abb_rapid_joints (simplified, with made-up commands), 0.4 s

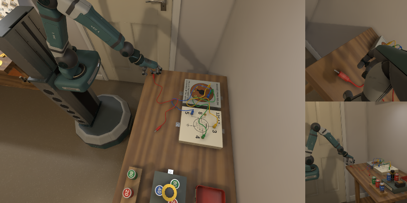R joints -5 12 130 -2 -3, 530 58 834, 4 -3 -100, 99 14 3, 38, tips 15 10 114, 15 83 115, 6 44 74. Torso joints 491. Base. Camera 675 -560 1556, -13 50 -85, 98 17 -5
MoveAbsJ [-5.4,12.4,130.3,-1.5,-3.2], v10, fine, tool0;
g_MoveTo 38.2;
Set_thumb [14.8,10.5,114.2];
Set_index [15.0,83.4,114.7];
Set_middle [5.8,44.0,74.1];
Set_torso [491.2];
Set_base [0.0,0.0,0.0];

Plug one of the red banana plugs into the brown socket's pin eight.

MoveAbsJ [-5.8,13.6,129.8,-2.3,-3.4], v20, fine, tool0;
g_MoveTo 30.2;
Set_thumb [15.8,15.5,107.2];
Set_index [16.3,76.7,108.1];
Set_middle [5.8,44.0,74.0];
Set_base [0.1,0.0,0.0];
